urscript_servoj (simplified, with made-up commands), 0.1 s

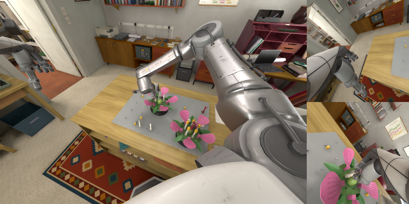R joints 93 50 -110 97 -123 80 -73, 631 -284 158, -6 -27 -96, 81 -57 11, 0, tips 16 38 134, 18 57 135, 7 49 68, -11 47 60. L joints 79 66 -45 129 74 -99 76, 587 193 483, 0 0 -100, -100 0 0, 104, tips 9 10 133, 25 -112 135, 6 -113 135, -11 -113 131. Torso joints 835. Base. Head -25 47. Camera 129 -33 694, 62 -29 -73, -42 -91 0
right: servoj([1.6242, 0.8734, -1.9269, 1.6952, -2.1483, 1.3948, -1.2656])
right: rq_move(255)
right: set_thumb([0.016, 0.038, 0.134])
right: set_index([0.018, 0.057, 0.135])
right: set_middle([0.007, 0.049, 0.068])
right: set_ring([-0.011, 0.047, 0.060])
left: servoj([1.3721, 1.1435, -0.7787, 2.2540, 1.2835, -1.7315, 1.3229])
left: rq_move(0)
left: set_thumb([0.009, 0.010, 0.133])
left: set_index([0.025, -0.112, 0.135])
left: set_middle([0.006, -0.113, 0.135])
left: set_ring([-0.011, -0.113, 0.131])
set_torso([0.835])
set_base([0.000, 0.000, 0.0000])
set_head([-0.4322, 0.8180])

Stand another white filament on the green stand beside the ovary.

right: servoj([1.6159, 0.8688, -1.9291, 1.6911, -2.1556, 1.3910, -1.2597])
right: rq_move(254)
right: set_thumb([0.017, 0.060, 0.125])
right: set_index([0.022, 0.036, 0.125])
right: set_middle([0.007, 0.048, 0.068])
right: set_ring([-0.011, 0.046, 0.060])
set_base([0.000, 0.000, -0.0001])
